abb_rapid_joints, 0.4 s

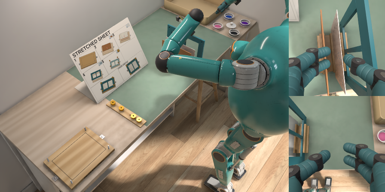R joints 71 81 -40 133 -101 88 -26, 428 -241 1090, 50 4 -86, 8 -100 0, 20, tips 0 -19 145, 12 18 146, -12 18 146. L joints 80 39 -57 109 -120 87 -12, 492 10 1006, 44 -19 -88, -10 -98 17, 20, tips 0 19 145, 12 -18 147, -12 -18 147. Torso joints 486. Base. Camera -265 1088 1990, 47 -48 -74, -73 -68 -2
T_ROB_R: MoveAbsJ [71.0,80.6,-39.6,132.6,-101.0,88.3,-26.1], vmax, fine, tool0;
T_ROB_R: g_MoveTo 20.3;
T_ROB_R: Set_thumb [0.0,-19.1,145.4];
T_ROB_R: Set_index [11.5,18.3,146.5];
T_ROB_R: Set_middle [-11.5,18.3,146.5];
T_ROB_L: MoveAbsJ [79.9,38.9,-57.2,109.1,-120.1,87.4,-11.9], vmax, fine, tool0;
T_ROB_L: g_MoveTo 20.1;
T_ROB_L: Set_thumb [0.0,19.1,145.4];
T_ROB_L: Set_index [11.5,-18.1,146.7];
T_ROB_L: Set_middle [-11.5,-18.1,146.7];
Set_torso [486.4];
Set_base [0.0,0.0,0.0];

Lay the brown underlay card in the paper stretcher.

T_ROB_R: MoveAbsJ [70.9,80.6,-39.6,132.6,-101.0,88.3,-26.2], vmax, fine, tool0;
T_ROB_R: Set_index [11.5,17.6,147.1];
T_ROB_R: Set_middle [-11.5,17.6,147.1];
T_ROB_L: MoveAbsJ [81.1,37.3,-59.3,107.9,-124.1,90.1,-7.2], vmax, fine, tool0;
T_ROB_L: g_MoveTo 20.6;
T_ROB_L: Set_thumb [0.0,19.9,144.9];
T_ROB_L: Set_index [11.5,-18.3,146.3];
T_ROB_L: Set_middle [-11.5,-18.3,146.3];
